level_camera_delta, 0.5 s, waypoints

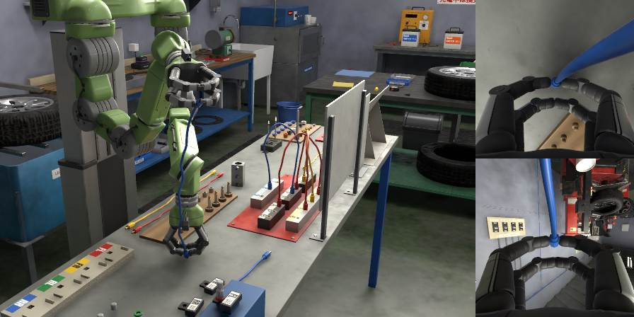R -76 226 1007, 35 27 -90, 93 1 36, 9, tips 18 -13 130, 18 13 130, -18 5 129, -18 -5 129. L -138 709 1209, -3 100 -1, -100 -3 -4, 11, tips 18 15 130, 18 -13 130, -18 -6 130, -18 6 130. Base. Camera 720, 0 34 94, 100 -1 0

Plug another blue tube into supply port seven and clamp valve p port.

R501500500500500500491t500508495i499487492m500489493r500510493 L500500500499500500489t500480486i500530477m500526477r500474477 B500500500
